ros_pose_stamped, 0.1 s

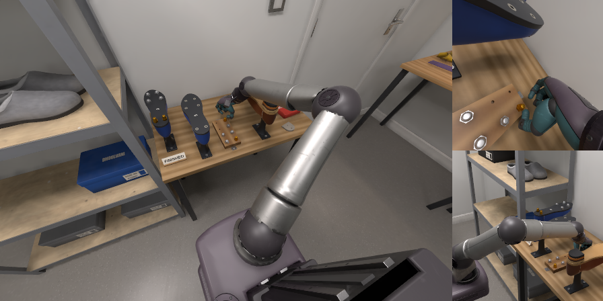R 623 -143 49, 0 0 -100, 90 43 0, 14, tips 17 26 107, 17 68 108, 6 43 75, -10 40 66, -21 39 60. Base. Camera 10 122 627, 56 -25 -79, -40 -91 0
pose: {position: {x: 0.6228, y: -0.1433, z: 0.0495}, orientation: {x: 0.533, y: 0.846, z: 0.000, w: 0.003}}
gripper: {position: 0.0145}
thumb: {thumb_x: 0.0170, thumb_y: 0.0260, thumb_z: 0.1069}
index: {index_x: 0.0172, index_y: 0.0678, index_z: 0.1080}
middle: {middle_x: 0.0063, middle_y: 0.0433, middle_z: 0.0746}
ring: {ring_x: -0.0098, ring_y: 0.0402, ring_z: 0.0664}
little: {little_x: -0.0214, little_y: 0.0391, little_z: 0.0599}
base: {forward: 0.0000, left: 0.0000, turn_left: 0.000}

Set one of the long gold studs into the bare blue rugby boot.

pose: {position: {x: 0.6209, y: -0.1425, z: 0.0347}, orientation: {x: 0.544, y: 0.839, z: 0.000, w: 0.002}}
gripper: {position: 0.0140}
thumb: {thumb_x: 0.0170, thumb_y: 0.0267, thumb_z: 0.1062}
middle: {middle_x: 0.0063, middle_y: 0.0434, middle_z: 0.0748}
ring: {ring_x: -0.0097, ring_y: 0.0395, ring_z: 0.0658}
little: {little_x: -0.0210, little_y: 0.0392, little_z: 0.0602}
base: {forward: 0.0001, left: -0.0001, turn_left: 0.000}
